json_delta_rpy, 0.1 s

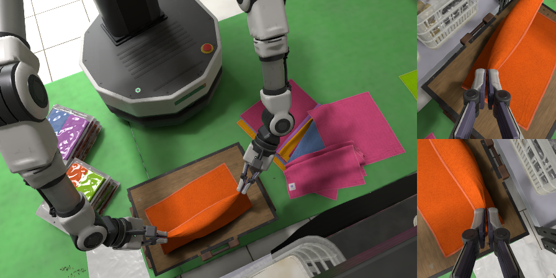R 663 -347 333, 33 46 -82, 82 -57 1, 2. L 685 -84 330, 28 -67 -69, -90 -43 6, 2. Camera 822 -259 1166, -35 20 -92, 58 81 -4

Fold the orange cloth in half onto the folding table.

{"right": {"position": {"x": -9.1, "y": -1.0, "z": -6.2}, "rotation": {"roll": 0.4, "pitch": 0.4, "yaw": 0.5}, "grip": 0.00}, "left": {"position": {"x": -10.8, "y": -0.1, "z": -6.0}, "rotation": {"roll": 0.7, "pitch": 0.0, "yaw": 0.0}, "grip": 0.00}}
